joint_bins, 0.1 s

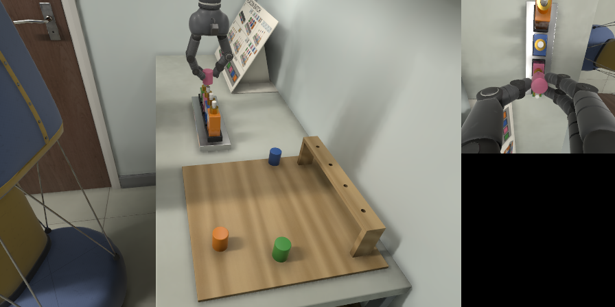R joints 128 -5 -105 95 -69 36 -4, 611 269 164, -1 -1 -100, -96 -27 1, 21, tips 0 -22 176, 15 21 178, -15 20 178. Torso joints 535. Base. Camera 739 -586 531, -4 78 -62, 99 9 5

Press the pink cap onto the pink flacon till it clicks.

128 128 128 128 128 128 128 10 128 128 128 128 128 128 128 128 128 128 128 128 128
